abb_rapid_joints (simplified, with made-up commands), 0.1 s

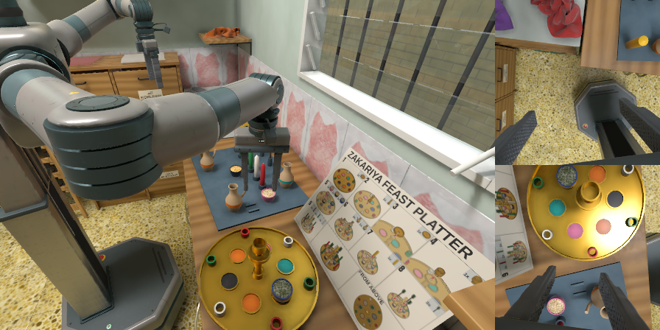R joints 106 78 -109 109 -88 85 -27, 498 -511 205, 0 0 -100, -85 53 0, 67. L joints 113 47 -96 135 -71 87 -93, 415 195 325, 0 0 -100, 0 -100 0, 128. Torso joints 807. Base. Camera 204 -938 633, 42 70 -57, 86 -51 0
T_ROB_R: MoveAbsJ [105.6,77.6,-109.5,108.8,-88.4,85.1,-27.5], v10, fine, tool0;
T_ROB_R: g_MoveTo 66.6;
T_ROB_L: MoveAbsJ [113.1,47.0,-95.9,135.2,-71.1,86.9,-93.1], v10, fine, tool0;
T_ROB_L: g_MoveTo 128.0;
Set_torso [806.9];
Set_base [0.0,0.0,0.0];

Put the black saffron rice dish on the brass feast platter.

T_ROB_R: MoveAbsJ [102.8,70.5,-108.8,112.1,-88.4,81.8,-14.8], v400, fine, tool0;
Set_base [0.2,0.2,0.0];
